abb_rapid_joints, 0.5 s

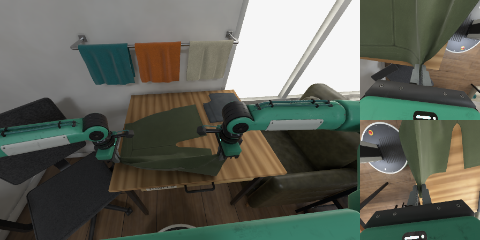R joints 86 53 -93 136 83 -87 -7, 395 -194 966, 1 0 -100, 100 0 1, 11. L joints 84 55 -101 124 78 -79 -21, 458 232 900, 0 0 -100, -100 2 0, 6. Torso joints 657. Base. Head -6 46. Camera 135 -8 1449, 69 -7 -72, -10 -99 0
T_ROB_R: MoveAbsJ [85.7,52.9,-93.4,135.9,82.6,-87.3,-7.0], vmax, fine, tool0;
T_ROB_R: g_MoveTo 10.6;
T_ROB_L: MoveAbsJ [83.6,55.0,-100.8,123.6,77.8,-78.6,-20.7], vmax, fine, tool0;
T_ROB_L: g_MoveTo 5.7;
Set_torso [656.9];
Set_base [0.0,0.0,0.0];
Set_head [-5.7,45.8];

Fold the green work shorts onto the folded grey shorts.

T_ROB_R: MoveAbsJ [90.7,51.3,-89.8,129.8,90.1,-90.6,-11.7], vmax, fine, tool0;
T_ROB_R: g_MoveTo 5.7;
T_ROB_L: MoveAbsJ [85.3,54.6,-99.4,121.7,80.6,-80.1,-22.3], vmax, fine, tool0;
T_ROB_L: g_MoveTo 0.0;
Set_torso [655.8];
Set_base [0.1,0.2,0.0];
